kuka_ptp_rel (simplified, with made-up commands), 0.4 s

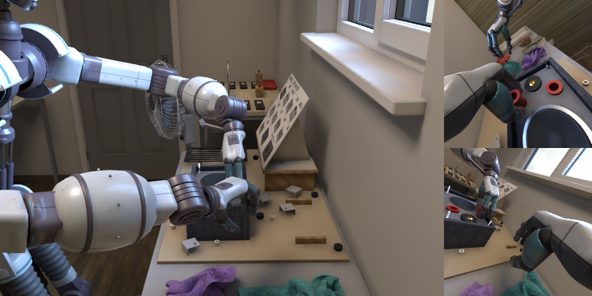R joints 71 71 -76 106 114 -18 -41, 680 -261 1037, 31 34 -89, 59 66 46, 40, tips 21 27 153, 33 88 155, 9 88 155. L joints 79 40 -79 97 94 -50 -36, 663 2 994, 6 -10 -99, -11 99 -11, 36, tips 21 -30 152, 34 -86 155, 8 -86 154. Torso joints 551. Base. Camera 657 -1186 1588, -2 93 -37, 100 1 -3

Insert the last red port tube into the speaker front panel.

R: GRIP(40.0)
L: PTP_REL {A1 3.04, A2 -0.11, A3 -0.04, A4 0.56, A5 1.89, A6 -3.11, A7 2.43}
L: GRIP(46.8)
L: SET_index({index_x -0.7, index_y 1.1, index_z 0.0})
